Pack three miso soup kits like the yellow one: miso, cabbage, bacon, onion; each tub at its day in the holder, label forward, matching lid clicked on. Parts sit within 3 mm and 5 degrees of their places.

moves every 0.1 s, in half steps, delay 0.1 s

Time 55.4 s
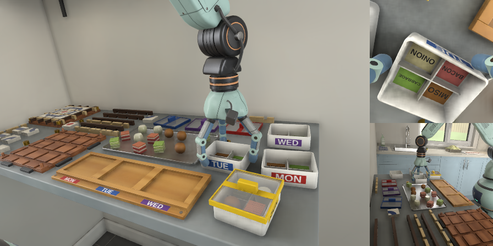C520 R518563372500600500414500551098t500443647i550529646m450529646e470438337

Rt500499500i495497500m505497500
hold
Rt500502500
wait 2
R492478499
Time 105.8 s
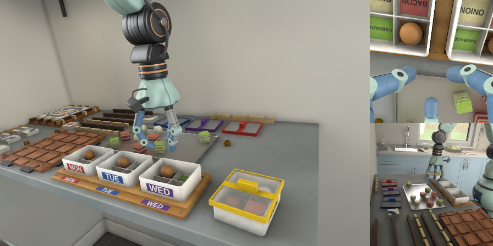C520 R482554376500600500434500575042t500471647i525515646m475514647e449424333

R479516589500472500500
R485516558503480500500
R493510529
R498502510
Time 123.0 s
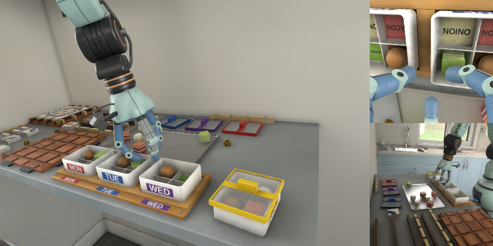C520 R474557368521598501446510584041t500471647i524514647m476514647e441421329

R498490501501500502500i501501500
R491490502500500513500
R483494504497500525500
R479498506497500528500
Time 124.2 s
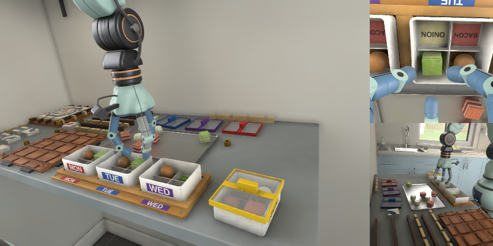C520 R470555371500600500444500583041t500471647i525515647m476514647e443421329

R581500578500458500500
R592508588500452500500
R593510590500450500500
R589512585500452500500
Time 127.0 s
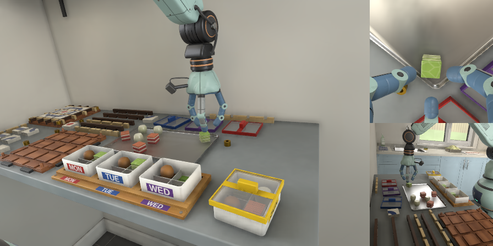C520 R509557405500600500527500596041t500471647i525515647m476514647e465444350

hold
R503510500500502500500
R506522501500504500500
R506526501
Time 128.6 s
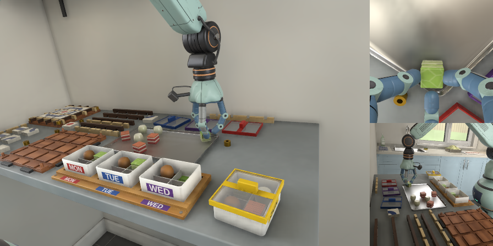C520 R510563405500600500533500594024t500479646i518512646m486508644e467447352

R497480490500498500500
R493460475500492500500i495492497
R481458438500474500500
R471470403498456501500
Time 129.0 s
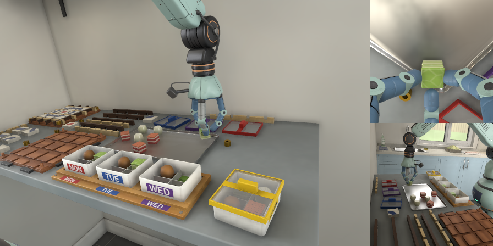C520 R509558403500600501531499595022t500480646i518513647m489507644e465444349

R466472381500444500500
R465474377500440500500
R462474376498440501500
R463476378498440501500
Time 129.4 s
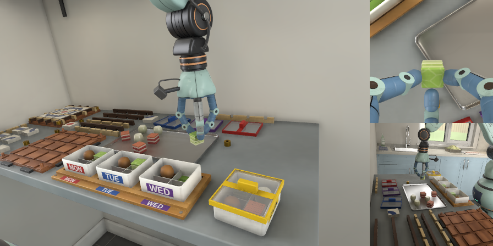C520 R503552379501600501493499600022t500479647i519513647m489507644e458430335

R470488399498450501500
R478506428498462501500
R489528460498470501500
R496542485498476501500
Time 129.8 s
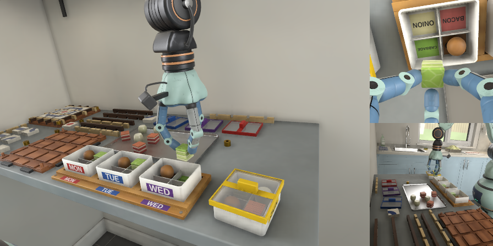C520 R496550357501600501457499590022t500479647i519513647m489507644e451422323

R500530497
R501510502
hold
hold
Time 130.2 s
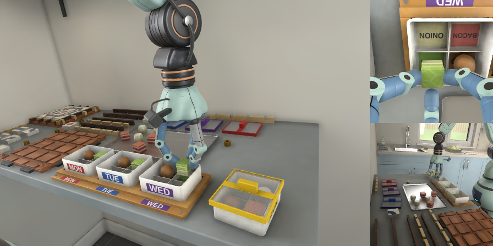C520 R496556355500600501447499585022t500479647i519513647m489507644e454424325

hold
Rt500504499i496494498
Rt500501500i499498499
Rt500499500i501501500m499501500
Rt500497499i503502500m497502500
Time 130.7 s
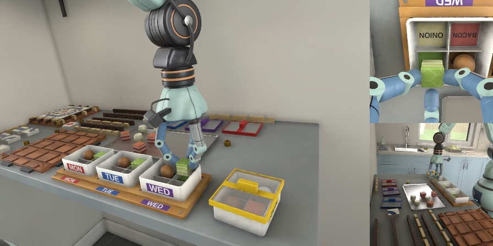C520 R496556355500600500447500585022t500479647i519513647m489507644e454424325

R500502500t500495499i504502500m495503500
Rt500493500i506502500m490505502
Rt500495500i504500499m490505502
Rt500498500m492504502
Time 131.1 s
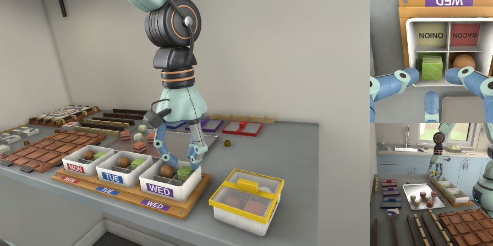C520 R496556355500600500447500585033t500474646i523515647m484510644e454424325

hold
hold
R483496511516502510500
R465492523533502522500
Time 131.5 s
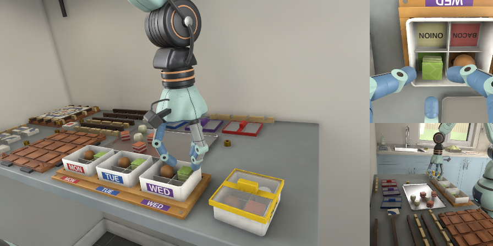C520 R496556355500600500447500585041t500471646i525515646m476514646e454424325

R460494527540500524500
R465500526536500522500
R478502518524500514500
hold
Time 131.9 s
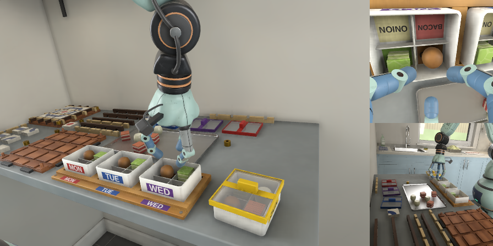C520 R487555361484595525450470581041t500471646i525515646m476514646e456423322

hold
hold
R498506501
R498512501m499501500
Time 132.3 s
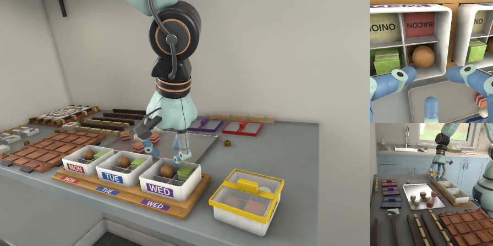C520 R487555362482594529451466580041t500471646i525515646m476514646e456424322

R500510500
hold
R500502497
R501500494
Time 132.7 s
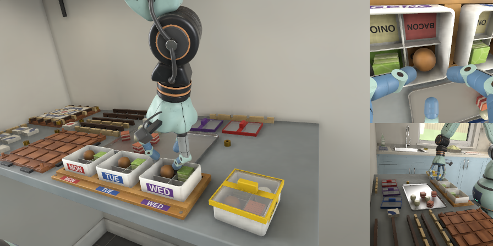C520 R486557362482594529451466580042t500471646i525515646m475514646e458424323

R501500494
R502500496
hold
R500498497
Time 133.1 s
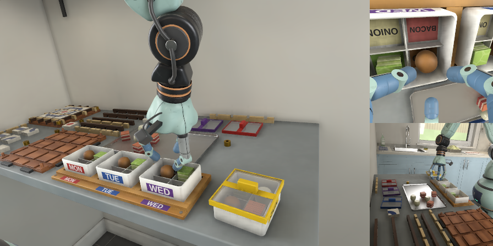C520 R487557361482594529451466580042t500471646i525515646m475515646e458424322

R499490498
R502484499497500500500
R511488491481500489500
R521496485465500479500
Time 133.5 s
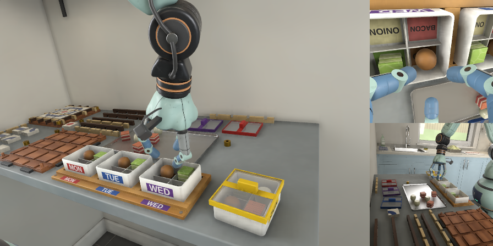C520 R487555360483595527451469581042t500471646i525515646m475515646e456423322

R526502484460498476500
R524504486467500478500
R518504491480500485500
R507502497
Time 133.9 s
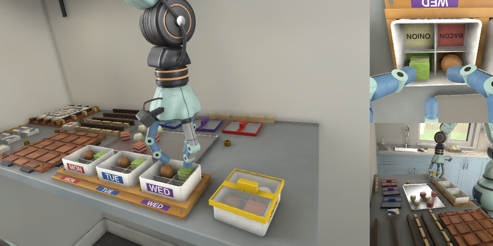C520 R493555356499600502448498585042t500471646i525515646m475515646e453423324

hold
hold
hold
R488498510517500512500
R475494520533500522500
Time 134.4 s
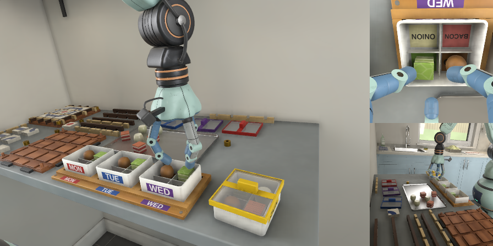C520 R493556356500600500448500585042t500471646i525515646m475515646e453423325

R475498523540500524500
R479502525536502522500
R488502517523502512500
hold
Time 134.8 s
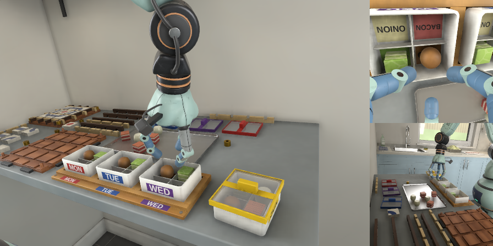C520 R487555362484595525450470581042t500471646i525515646m475515646e456423322

hold
R500500500501500502500
hold
hold
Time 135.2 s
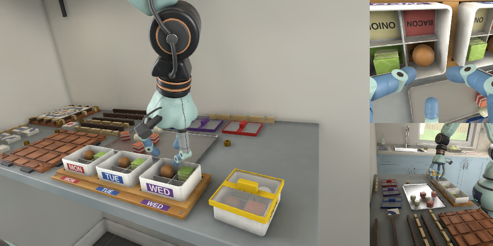C520 R487555362482594529451466580042t500471646i525515646m475515646e457424322

R500506500
R499512498
R499512498
hold
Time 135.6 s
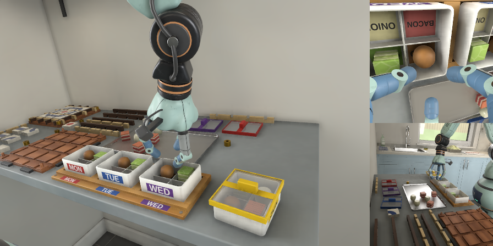C520 R487557362482594529451466580042t500471646i525515646m475515646e458424323

R502502499
R502500496
R503500495
R502500496
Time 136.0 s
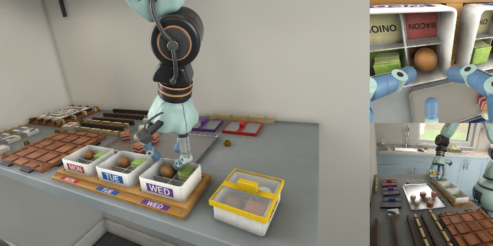C520 R487557362482594529451466580042t500471646i525515646m475515646e458425323

R500500497
R502498499
R502490499
R502484499496500498500
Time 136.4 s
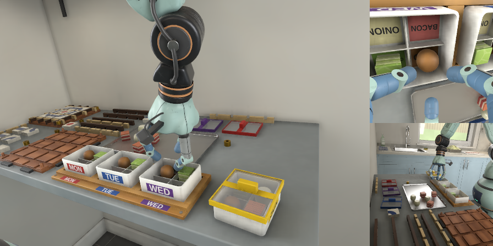C520 R487557361482594529451466580042t500471646i525515646m475515646e458425322

R508488491481498489500
R517496483465498479500
R523502481460500476500
R525504483464500478500
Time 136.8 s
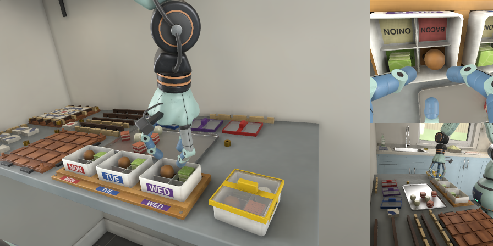C520 R489555359489598516448480583042t500471646i525515646m475515646e454423323

R517502489479500486500
hold
hold
R500500500
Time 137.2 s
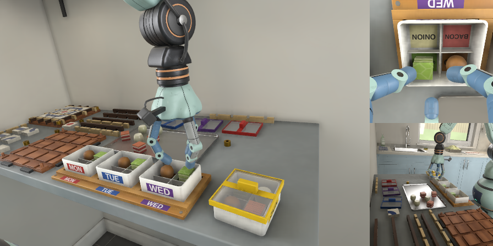C520 R493555356500600500448500585042t500471646i525515646m475515646e453423325

R500500497
R503500482
R505500468
R504500476
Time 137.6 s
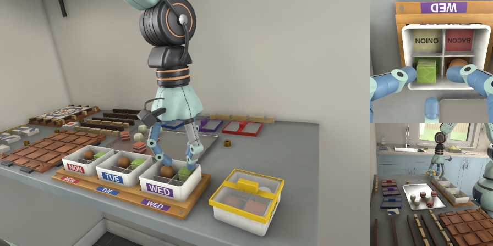C520 R494556353500600500448500585042t500471646i525515646m475515646e453423324

hold
hold
hold
R512498506500500487500
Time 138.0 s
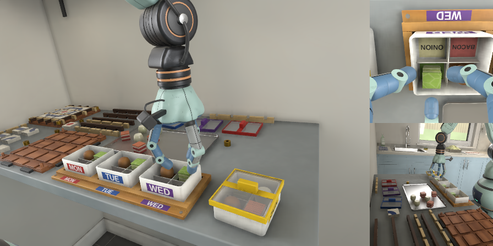C520 R494556351500600500448500585042t500471646i525515646m475515646e453422323

R526498513500500474500
R528502516500500472500
R525508516501500476500
R516506510502500486500
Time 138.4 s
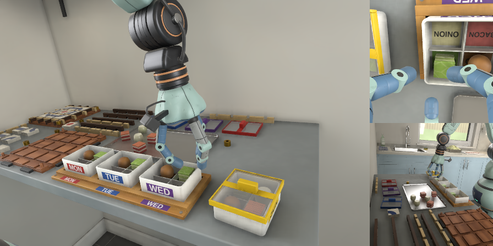C520 R500556354517599500448509585042t500471646i525515646m475515646e451422324

R505502503501500494500
hold
hold
R500502500
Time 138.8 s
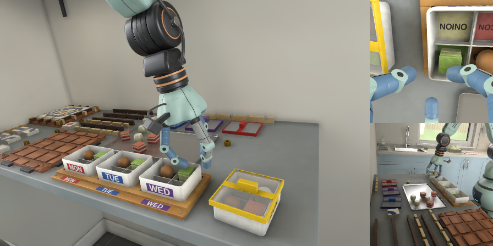C520 R501556355521598500449511585042t500471646i525515646m475515646e451422325

R499504498
R499504498
hold
hold
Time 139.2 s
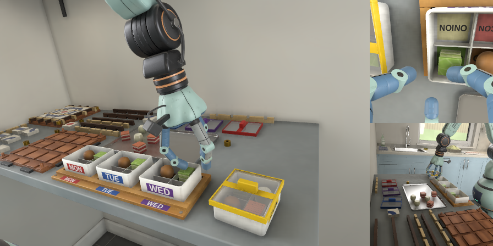C520 R501557355521598500449511585042t500471646i525515646m475515646e452423325

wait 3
R500502500
hold
hold
R499502498i500500501
R497502497
R497502497
R497502497
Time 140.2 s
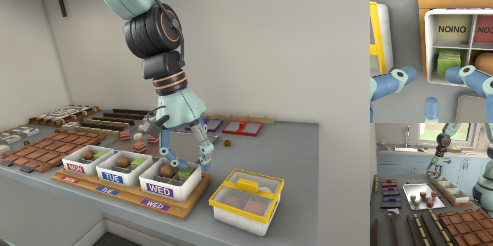C520 R500557354521598500449510585040t500471646i523514646m475515646e452423325

hold
R499500498i503500501
R500494500i504501501
R500490500501500502500
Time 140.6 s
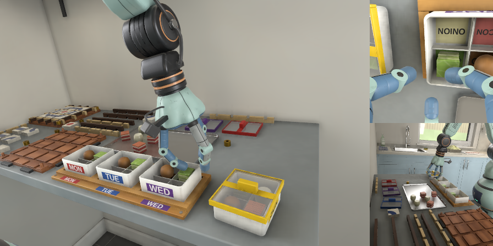C520 R500557354521598500449510585040t500471646i523514646m475515646e451422325

R494490499500500513500i501501500
R488494502499500524500
R485498504500500528500i499500500
R484500505500500526500
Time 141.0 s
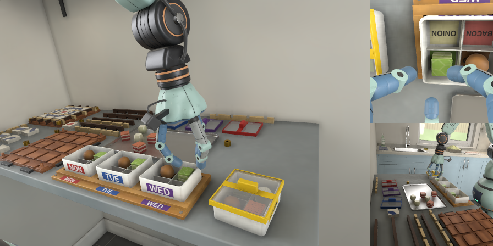C520 R498555354509600500448505585042t500471646i525515647m475515646e452422324

R490500503
hold
hold
hold
R489492514501492502500
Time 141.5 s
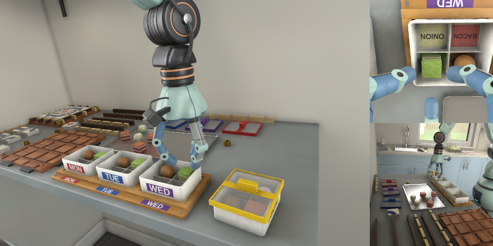C520 R496555355501600500448500585042t500471646i525514647m475515646e454423325

R474484531501482502500
R461488547500464500500
R452496559500446500500
R447502566500438500500
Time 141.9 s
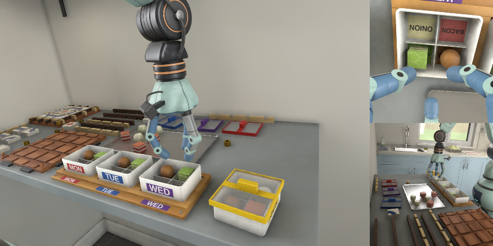C520 R491553361500600500436500577042t500471646i525514647m475515646e451422326

R447504566500436500500
R449506564501436502500
R448506563501438502500
R448506563501438502500
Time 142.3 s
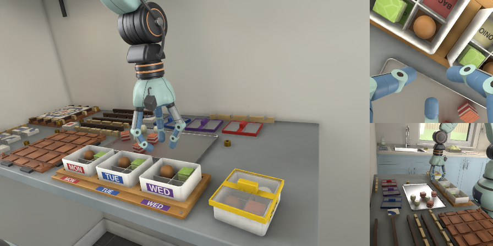C520 R479554375500600500407500538042t500471646i525514647m475515646e447423332

R449506564501436502500
R449508564501438502500
R448510563501438502500
R457512552501450502500
